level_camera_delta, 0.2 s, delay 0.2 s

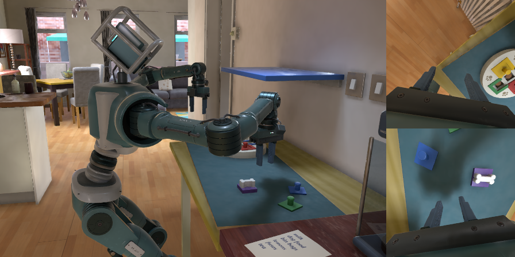R 249 372 1023, 0 100 0, -88 1 -48, 40. L 25 299 1561, 0 100 0, 74 0 -67, 70. Base. Camera 459, 0 24 97, 100 0 0

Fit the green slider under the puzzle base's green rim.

R521500398500492500500 L500500500 B500500500
